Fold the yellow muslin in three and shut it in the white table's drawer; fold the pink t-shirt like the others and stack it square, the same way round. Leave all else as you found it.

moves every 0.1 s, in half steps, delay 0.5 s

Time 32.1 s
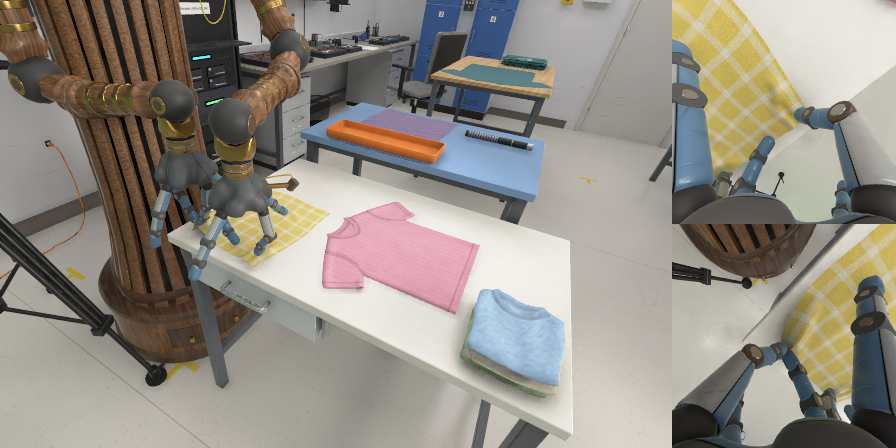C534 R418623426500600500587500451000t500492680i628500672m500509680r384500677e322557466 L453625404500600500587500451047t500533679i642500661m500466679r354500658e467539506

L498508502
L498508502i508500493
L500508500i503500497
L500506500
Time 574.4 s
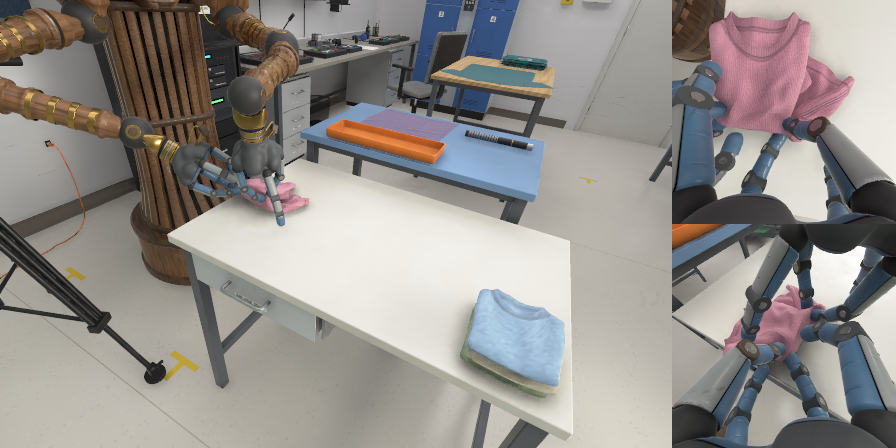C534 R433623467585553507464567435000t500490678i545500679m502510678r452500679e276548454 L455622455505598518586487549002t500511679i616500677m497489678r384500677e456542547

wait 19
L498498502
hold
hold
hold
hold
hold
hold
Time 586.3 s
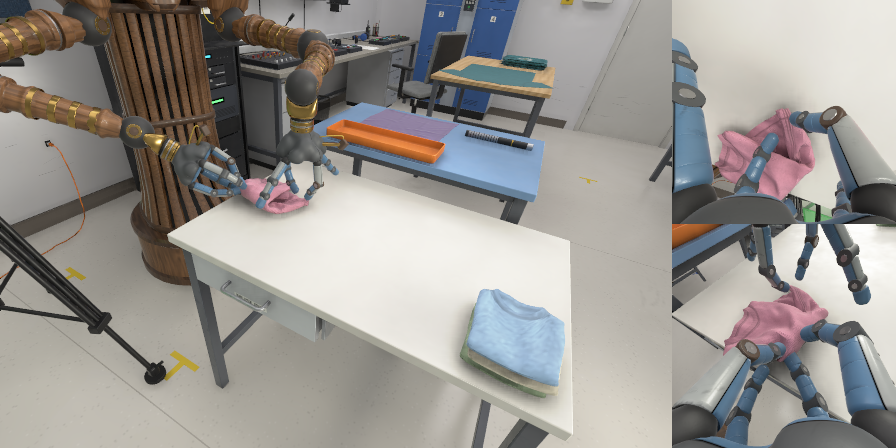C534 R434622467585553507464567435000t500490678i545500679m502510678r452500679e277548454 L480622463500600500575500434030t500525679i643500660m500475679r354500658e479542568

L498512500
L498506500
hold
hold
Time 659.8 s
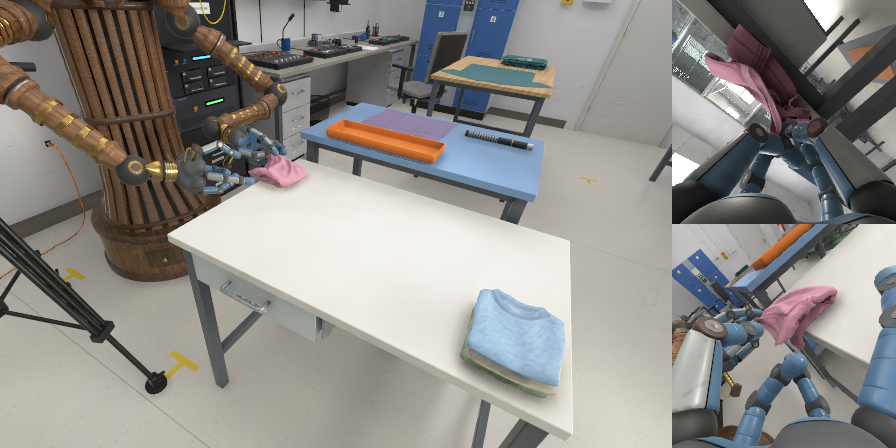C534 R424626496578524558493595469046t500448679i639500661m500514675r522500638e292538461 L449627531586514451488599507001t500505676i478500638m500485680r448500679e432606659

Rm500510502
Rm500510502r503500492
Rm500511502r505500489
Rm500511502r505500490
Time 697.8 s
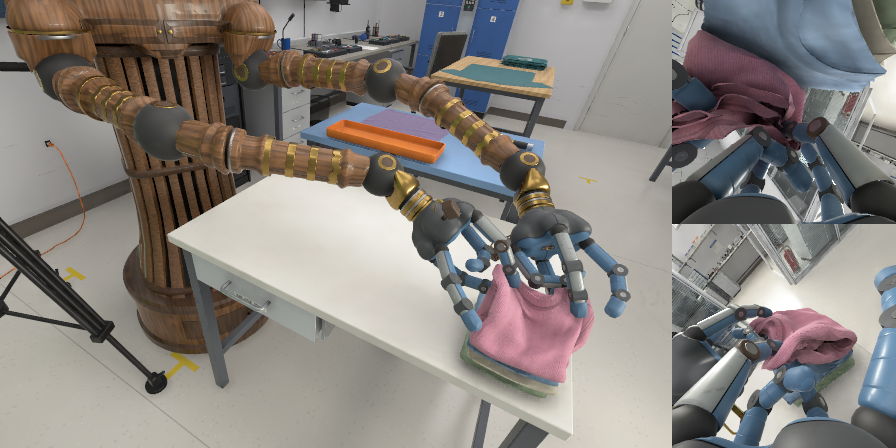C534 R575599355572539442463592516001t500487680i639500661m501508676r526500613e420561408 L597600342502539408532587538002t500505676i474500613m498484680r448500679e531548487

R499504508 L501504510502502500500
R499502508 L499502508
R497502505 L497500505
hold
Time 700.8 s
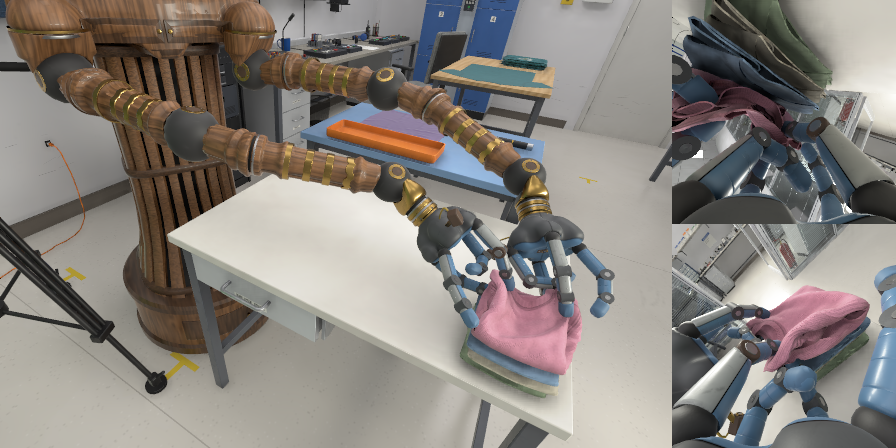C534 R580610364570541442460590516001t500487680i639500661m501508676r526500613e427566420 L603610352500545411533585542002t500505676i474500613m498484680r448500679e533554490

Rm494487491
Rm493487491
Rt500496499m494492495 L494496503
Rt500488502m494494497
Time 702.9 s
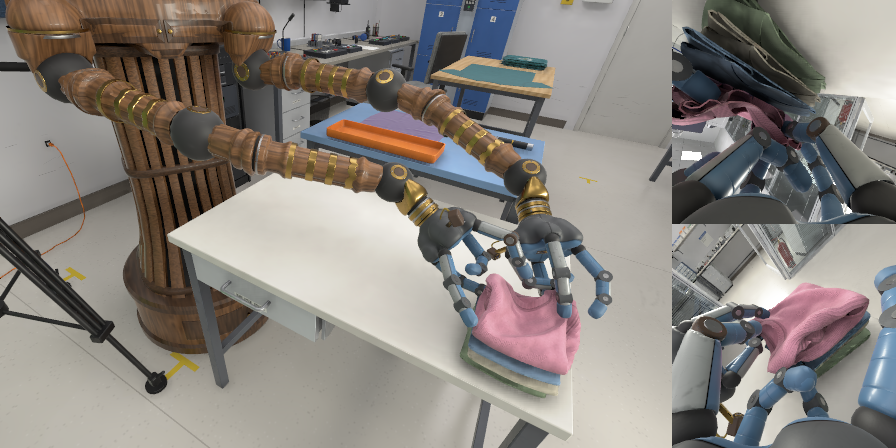C534 R580611365569542441459590516047t500445679i639500661m501512679r526500613e429567422 L603612353499546411533584544002t500505676i474500613m498484680r448500679e533555490

Rm505502501 Lm500493499
Rm500503501 Lm500493499
Lm500493499
Rm497504501 Lm500494499
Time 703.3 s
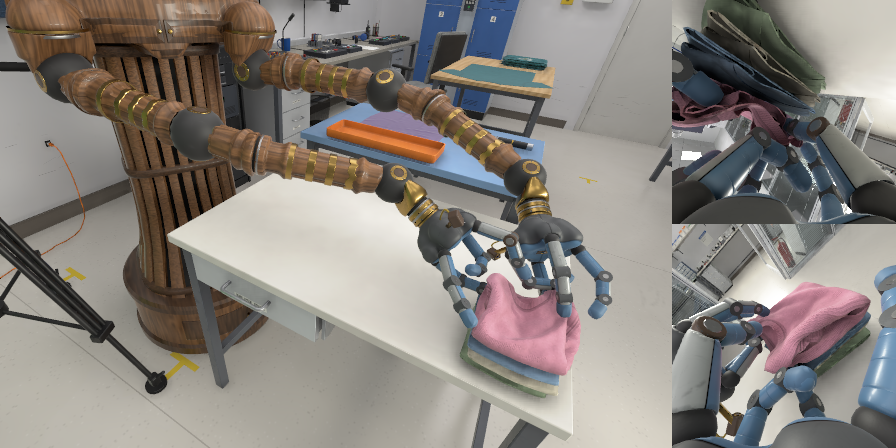C534 R580611365569542441459590516044t500446679i639500661m494509678r526500613e429567423 L603612353499546411533584544012t500509679i474500613m500478680r448500679e533554490

Rm496505501 Lm500493500
Rm496507501 Lm500491500
Rm496508502 Lm500490501
Rm498508503 Lm500490501
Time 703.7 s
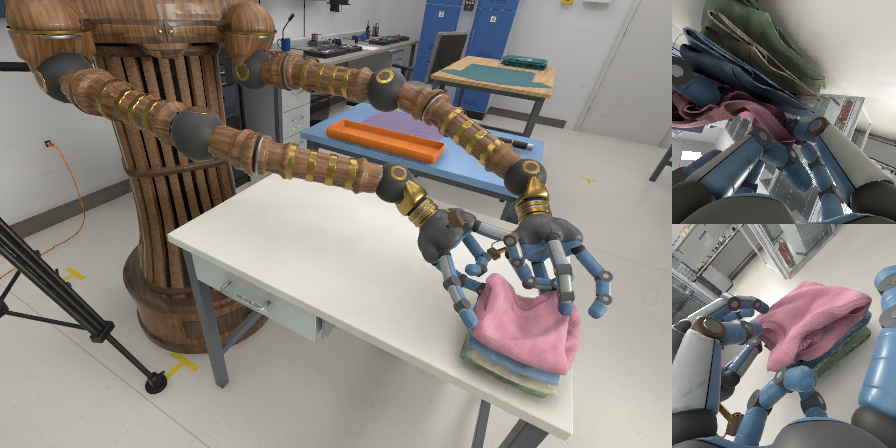C534 R581611365569542441459590516042t500446679i639500661m502507678r526500613e429567423 L603612353499546411533584544020t500509679i474500613m500470678r448500679e533554490

Rm500508505 Lm500492501
Rm503504503
Rm505501502
Rm506499501
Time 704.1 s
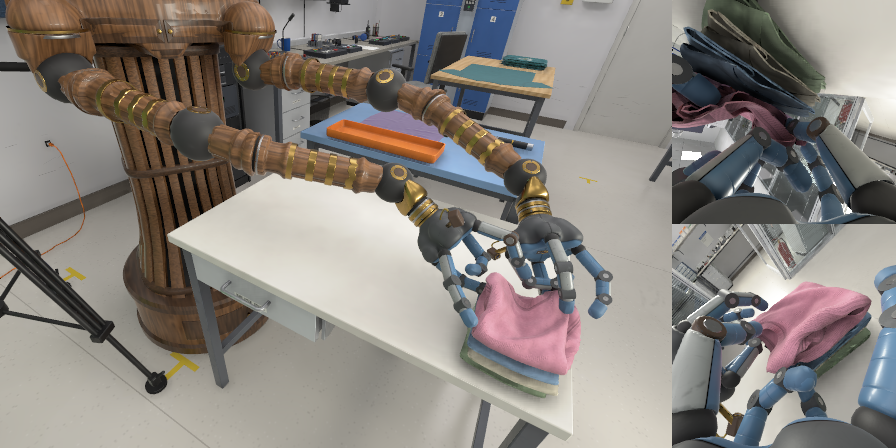C534 R580611365569542441459590516043t500446679i639500661m499508677r526500613e429567422 L603612353499546411533584544028t500509679i474500613m500461678r448500679e533554490

Rm505498501
R492498503m502498500 L497496505
R491498505m497498499 L499496506
R489498506m495501499 L499496510
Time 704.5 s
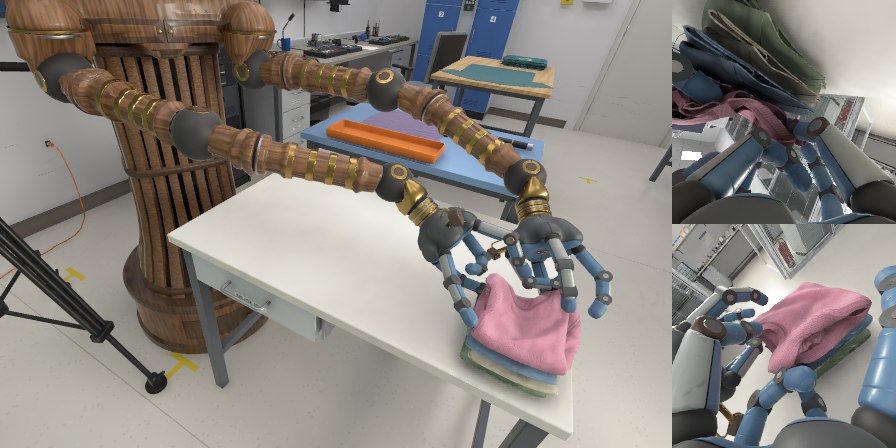C534 R581611365569542441459590516046t500446679i639500661m499511679r526500613e429567423 L603612353499546411533584544039t500509679i474500613m500451679r448500679e533555490

R487498508m492506501 L500498514
R485498510m492507501 L502498516
R483500510 L504498518
R483502510m499505501 L505498520
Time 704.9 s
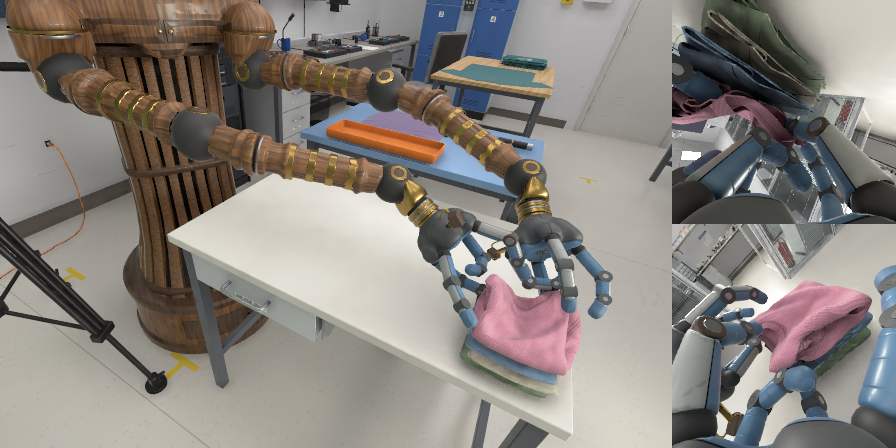C534 R580612365569542441459590516044t500446679i639500661m504509680r526500613e429567422 L603612353499546411533584544039t500509679i474500613m500451679r448500679e533554490

R481502511m504503502 L505498522
R482500515m510502502 L505496522
R479498511m511497500 L505496522
R480498513m507495499 L505496522
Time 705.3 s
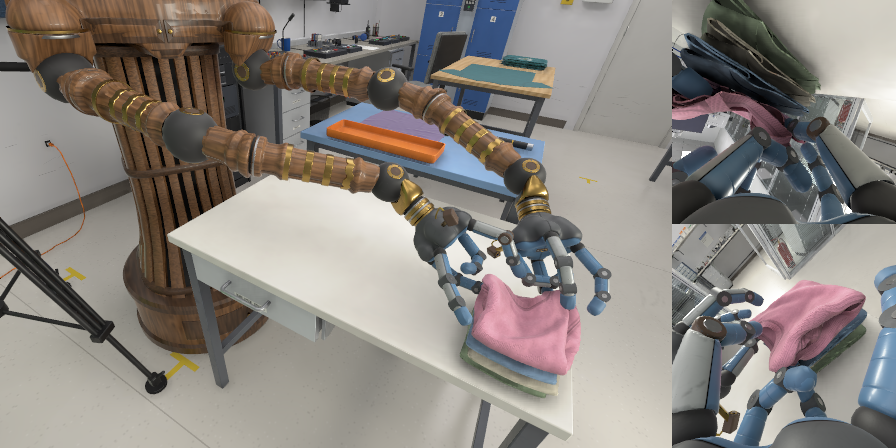C534 R578611366569542441459590516045t500446679i639500661m497510679r526500613e426567418 L604612355500546411533584544039t500509679i474500613m500451679r448500679e534554492

R480498513m499496499 L505498522
R480498515m495499500 L505496524
R480496513m495500500 L505496524
R480496513 L505496524
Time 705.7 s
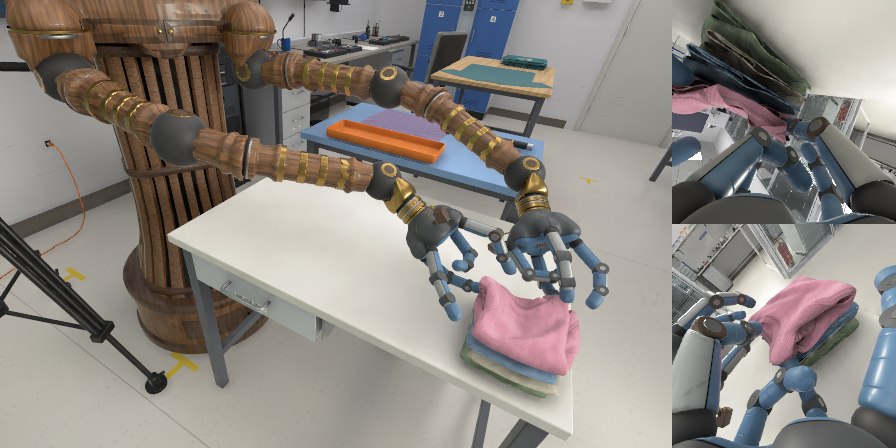C534 R575612369569542441460590516048t500446679i639500661m500514680r526500613e423566412 L607612359500546411533584544039t500509679i474500613m500451679r448500679e535553495

R480496515 L504496526
R478494513m499500500 L504494528
R478492515 L502490530
R476490515 L498488533
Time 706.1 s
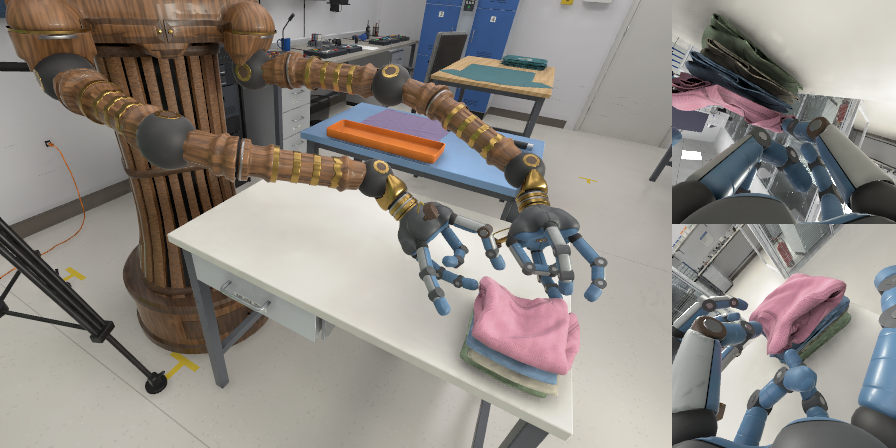C534 R571612372569542441460590516044t500446679i639500661m503509679r526500613e419566407 L609612364500546411533584544039t500509679i474500613m500451679r448500679e537553499

R476488517e490492489 L496484533
R476486517e493490491 L496484533
R478486515e491492491 L496484533
R480488513500500500500 L496484529
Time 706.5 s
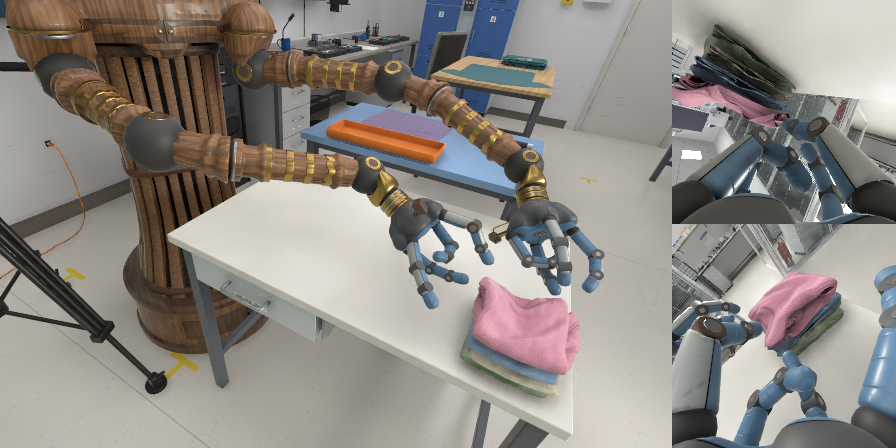C534 R567612375569542441459590516044t500446679i639500661m501509679r526500613e415565403 L610612369500546411533584544039t500509679i474500613m500451679r448500679e539551504

R481490511 L497486525
R487492508 L496490515
R493494505 L497494510
R496496503
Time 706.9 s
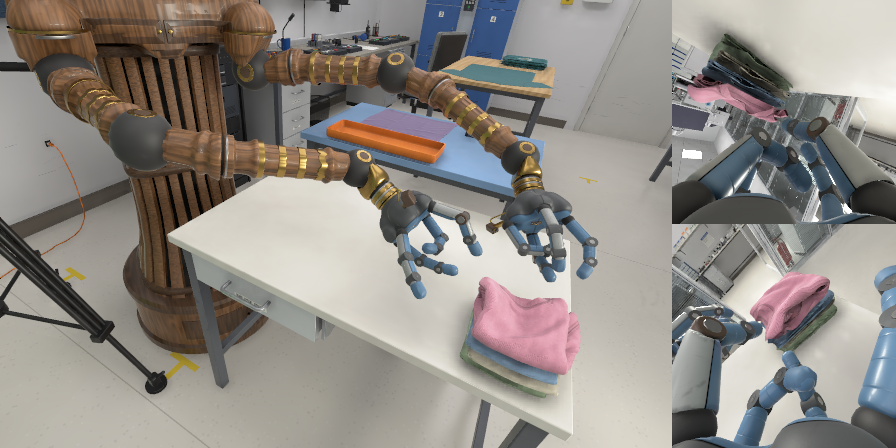C534 R562610378569542441460590516044t500446679i639500661m500509679r526500613e412563399 L610609376500546411532584544039t500509679i474500613m500451679r448500679e541547513

hold
L496496501
hold
hold
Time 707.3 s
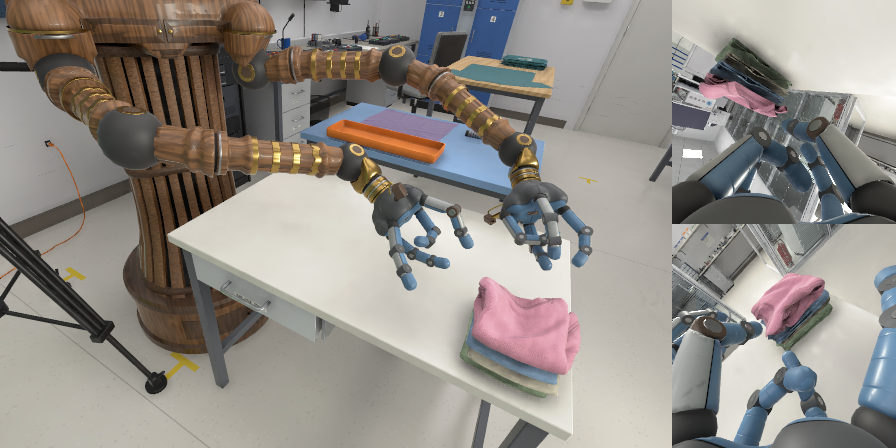C534 R558608381569542441460590516044t500446679i639500661m500509679r526500613e409561397 L610607381500546411532584544039t500509679i474500613m500451679r448500679e542543518

hold
R498496500 L498496500
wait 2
R500494498
R503488494
R506482487
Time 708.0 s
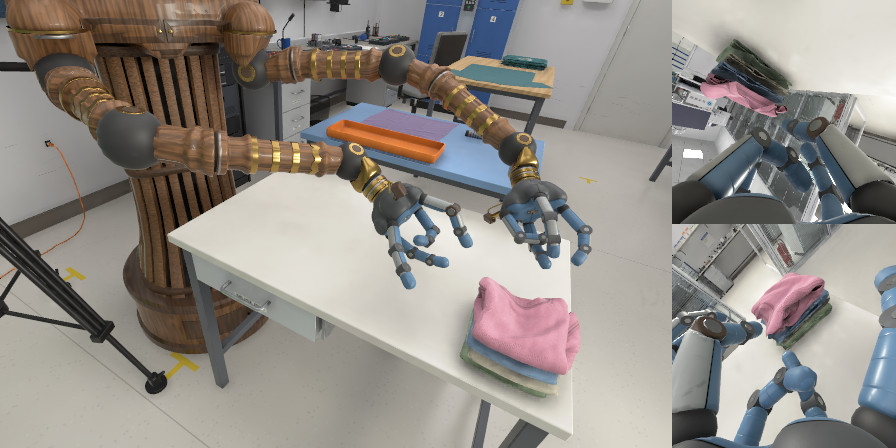C534 R558608381569542441460590516044t500446679i639500661m500509679r526500613e409561396 L610607382500546411533584544039t500509679i474500613m500451679r448500679e542543519

R507476481
R509470475
R512468470
R516470468
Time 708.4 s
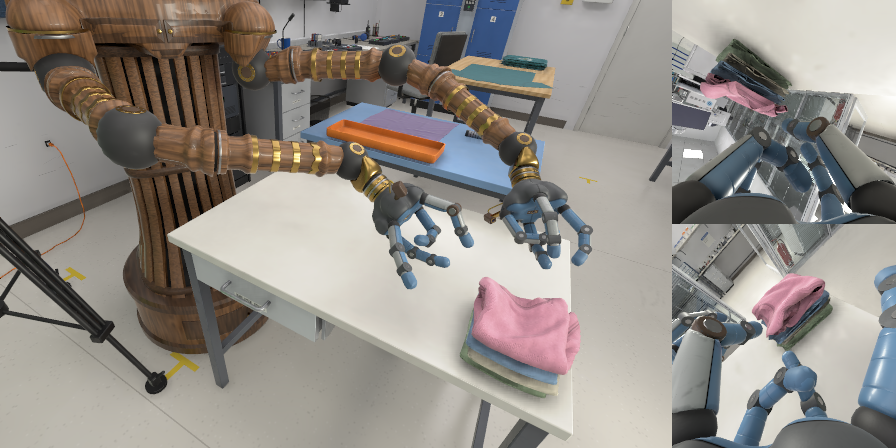C534 R559607380569542441460590516044t500446679i639500661m500509679r526500613e409561397 L610607382500546411533584544039t500509679i474500613m500451679r448500679e542543518

R516474468
R516480468
R516488468
R517494465
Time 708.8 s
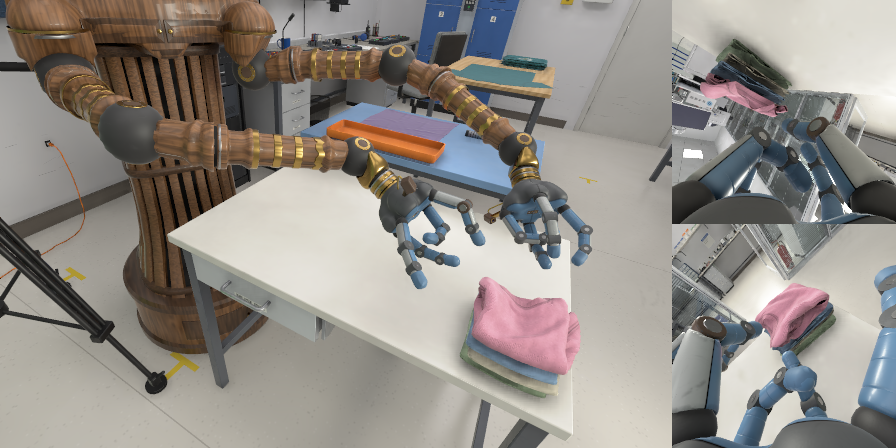C534 R562602375569542441459590516044t500446679i639500661m500509679r526500613e410559397 L610607382500546411533584544039t500509679i474500613m500451679r448500679e542543518

R519498463
R521498465
R520500467
R515500476
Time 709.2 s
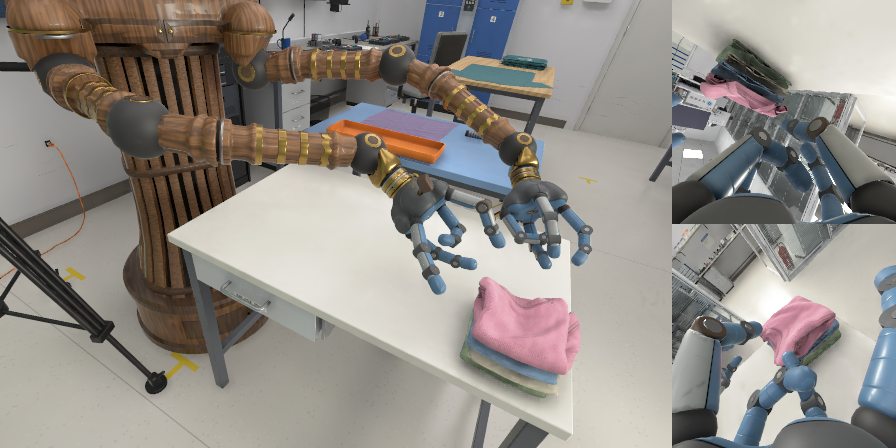C534 R566597368569542441459590516044t500446679i639500661m500509679r526500613e413557400 L610607382500546411533584544039t500509679i474500613m500451679r448500679e542543518

R508502483
R503508492
R499512496
R498520500
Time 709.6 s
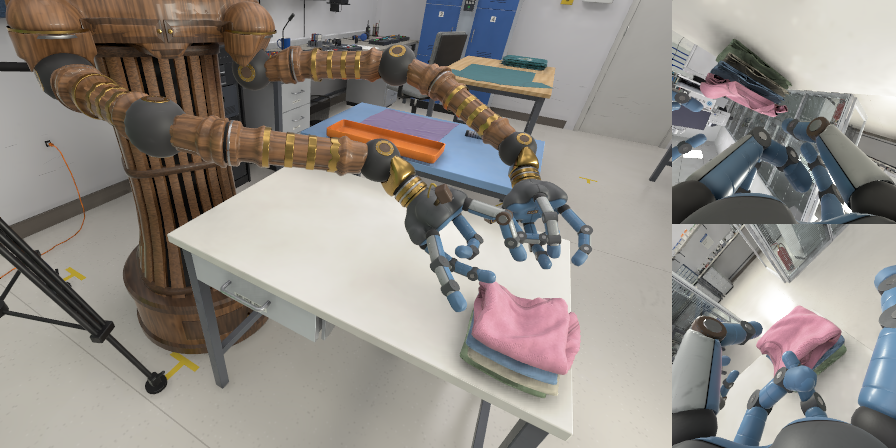C534 R572597359569542441459590516044t500446679i639500661m500509679r526500613e417558405 L610607382500546411533584544039t500509679i474500613m500451679r448500679e542543519

R496526503
R496526503
R494524503
R494518503
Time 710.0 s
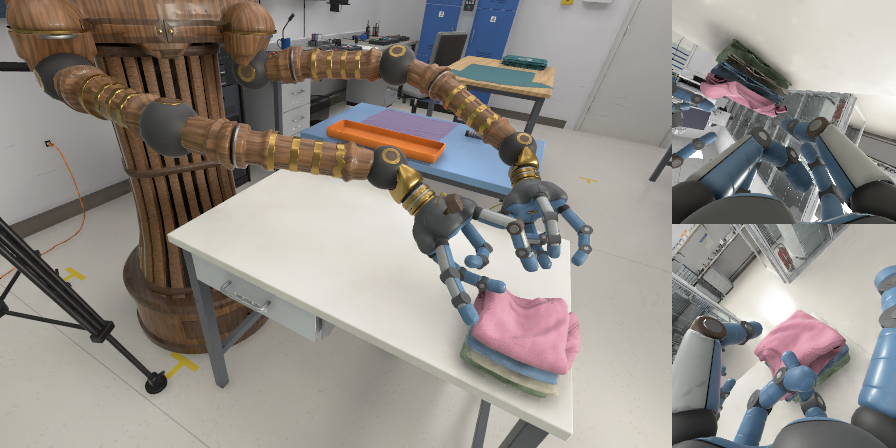C534 R574599356569542441459590516044t500446679i639500661m500509679r526500613e421560410 L610607382500546411533584544039t500509679i474500613m500451679r448500679e542543519

R494514503
R495512507
R495512507
R495508507
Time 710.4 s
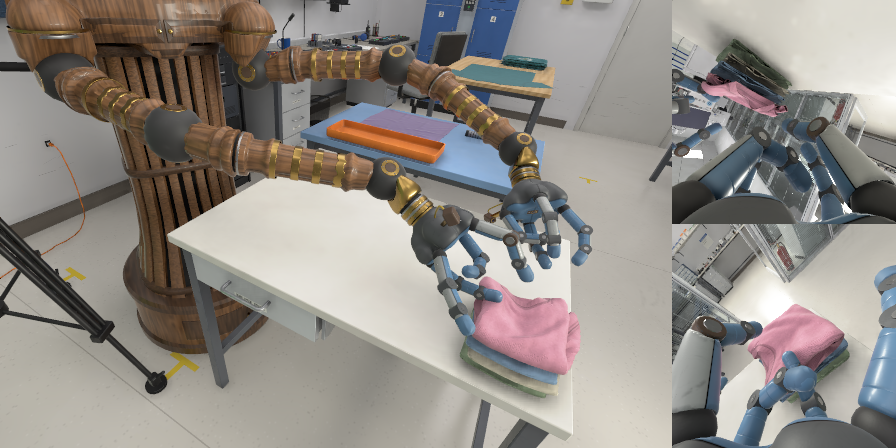C534 R574605356569542441459590516044t500446679i639500661m500509679r526500613e422563411 L610607382500546411533584544039t500509679i474500613m500451679r448500679e542543519

R495504507m500501500
R495502505
hold
R494500503
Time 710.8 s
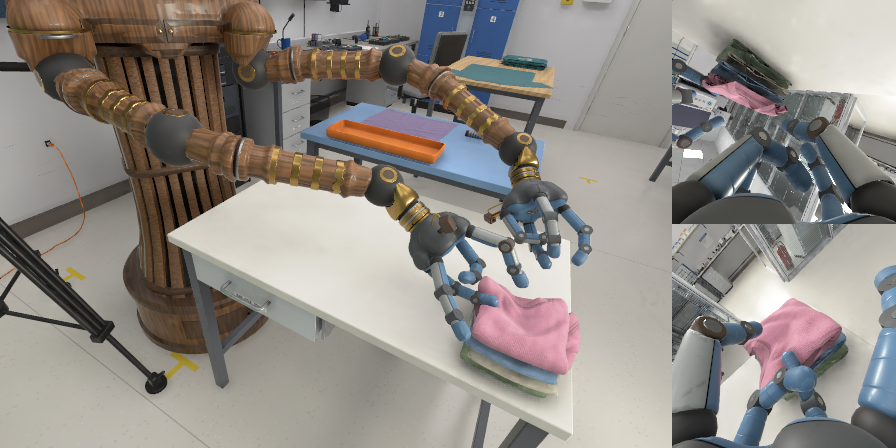C534 R574609357569542441460590516044t500446679i639500661m500509679r526500613e422565411 L610607382500546411533584544039t500509679i474500613m500451679r448500679e542543519

hold
hold
hold
Lt500509500
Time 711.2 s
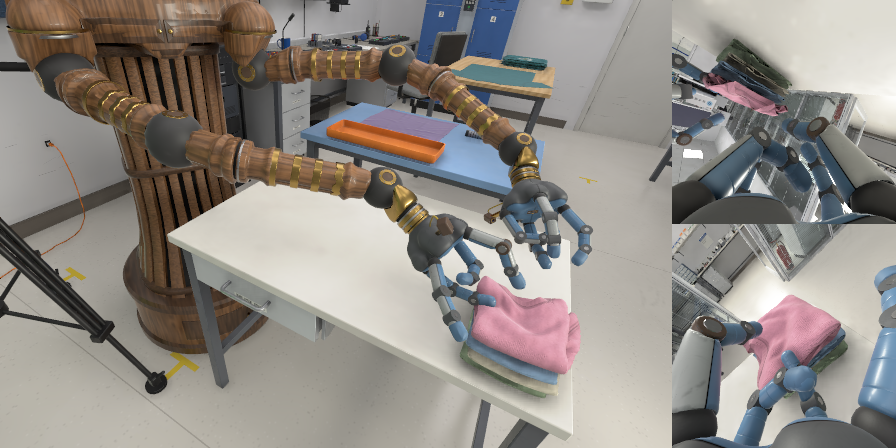C534 R574610357569542441460590516042t500446679i639500661m501507678r526500613e422566411 L610607382499546411533584544039t500509679i474500613m500451679r448500679e542543518

hold
Lt500509500
Lt500509499
Lt500509499
Lt500509498
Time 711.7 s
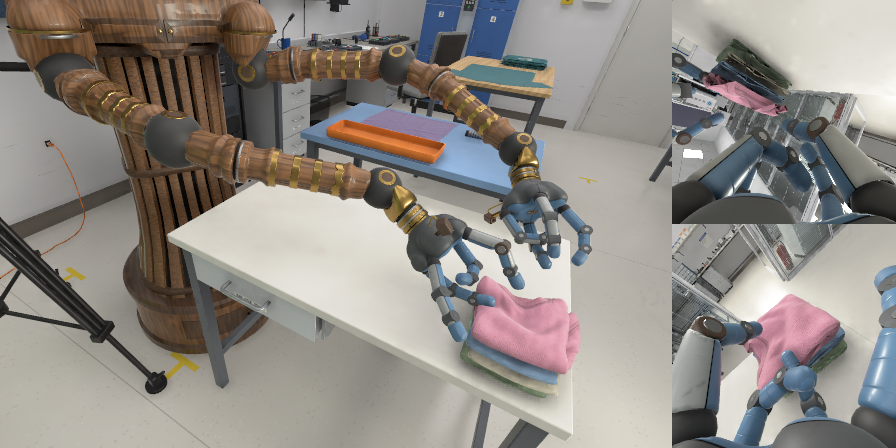C534 R574610357569542441460590516042t500446679i639500661m501507677r526500613e421566411 L610607382500546411533584544040t500510679i474500613m500451679r448500679e542543518

Lt500511499
Lt500513501
Lt500516502
Lt500512502
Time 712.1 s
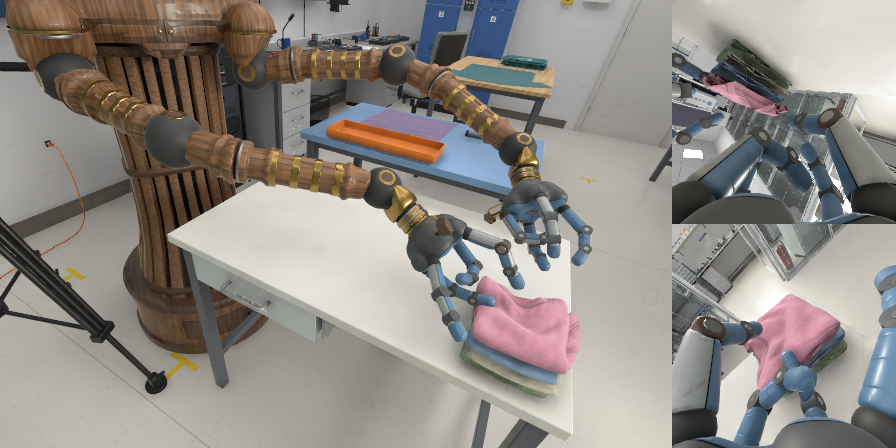C534 R574610357569542441460590516042t500446679i639500661m501507677r526500613e421566411 L610607382500546411533584544052t500523678i474500613m500451679r448500679e542543518

hold
hold
L499496496t500501500
L501496492
